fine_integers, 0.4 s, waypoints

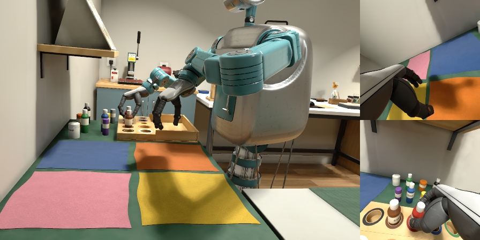R 502 -156 871, 17 44 -88, 94 -34 1, 24, tips 15 25 124, 21 64 125, 4 64 125. L 402 203 930, 0 0 -100, -82 -57 0, 60, tips 15 -10 124, 21 -85 125, 4 -84 125. Base. Camera 570 1006 1131, -24 -94 -22, -97 23 9
50217,-15605,87136,-22934,-16161,-5883,2374,1544,2536,12414,2072,6390,12457,391,6430,12535,40168,20302,92997,-27831,14525,12,5969,1494,-970,12437,2090,-8451,12534,433,-8427,12529,0,0,0

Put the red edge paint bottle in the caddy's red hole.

50164,-15611,86262,-22938,-16156,-5890,830,1457,3342,12216,2039,5945,12324,384,5968,12360,40154,20258,93003,-27841,14513,31,5983,1504,-928,12431,2088,-8399,12535,429,-8407,12526,-20,-34,-1
